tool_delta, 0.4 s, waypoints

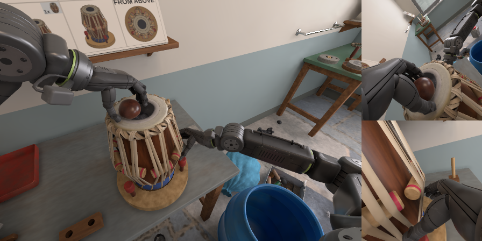R -19 442 338, -76 57 -30, -37 -1 93, 81, tips 13 -11 103, 18 89 104, 3 90 105, -10 90 102, -24 88 85. L -114 219 272, 10 99 9, -71 14 -69, 56, tips 12 -5 104, 17 -73 105, 3 -74 105, -10 -74 102, -23 -75 92. Base. Head -14 43. Camera 1290, 0 68 73, 100 0 0

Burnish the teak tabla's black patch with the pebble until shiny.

R500500500t500500500i500500500m500500500r500500500l500499501 L498500498501499499499t500500500i500499500m500500500r500499500l500500500 B500500500
